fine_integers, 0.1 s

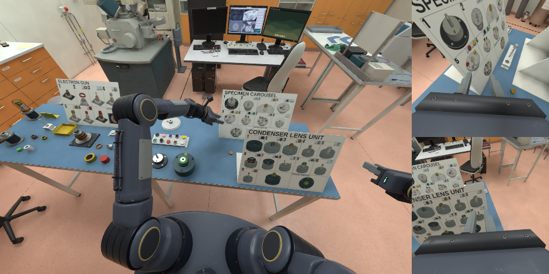R 316 -496 322, 80 -13 -58, -17 -99 0, 18. L 658 -12 156, 34 -73 -60, -91 -43 0, 40. Base. Camera 49 8 729, 63 7 -77, 11 -99 0
31564,-49574,32172,27191,-2299,14010,1762,65841,-1154,15628,20645,-13111,10361,3962,0,0,0

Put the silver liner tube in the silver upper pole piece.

31565,-50365,33365,27032,-2328,14135,1762,65522,-6577,16030,19738,-14031,9885,3962,-2,3,-1
